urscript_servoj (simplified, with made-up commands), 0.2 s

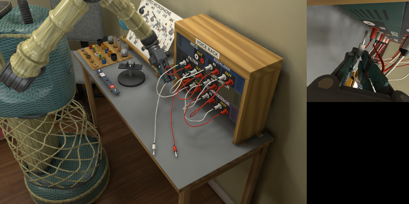R joints 138 -6 41 111 -85 -75 54, 702 5 946, 51 -60 -62, 40 -47 79, 13. Torso joints 530. Camera 834 -1209 1827, -13 75 -65, 99 15 -3
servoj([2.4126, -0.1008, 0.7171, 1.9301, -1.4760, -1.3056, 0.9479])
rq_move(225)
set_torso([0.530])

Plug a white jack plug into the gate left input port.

servoj([2.4083, -0.1050, 0.7165, 1.9182, -1.4681, -1.3099, 0.9454])
rq_move(254)
